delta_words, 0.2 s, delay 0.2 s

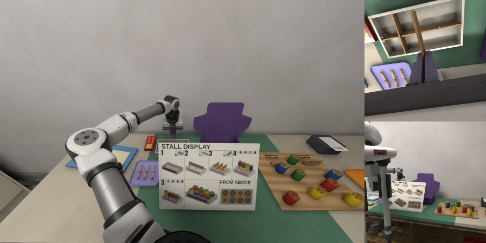R -51 496 532, 1 100 -1, 100 -1 6, 2. Base. Camera 1483, 0 58 81, 100 0 0

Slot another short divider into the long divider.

R left 12 away 1 cw 3 tipleft 1 close 2
